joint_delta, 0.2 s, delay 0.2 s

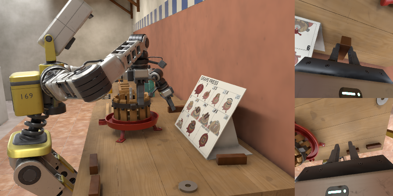R joints 123 78 -96 120 -70 109 -121, 321 -331 233, -1 0 -100, -24 -97 0, 28. L joints 85 8 -87 51 -110 68 36, 655 42 76, 41 -8 -91, 18 98 0, 27. Torso joints 327. Base. Camera -2 -1181 445, 37 90 -22, 92 -39 -3

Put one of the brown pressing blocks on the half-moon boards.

L576589560677597586348473 B500500500
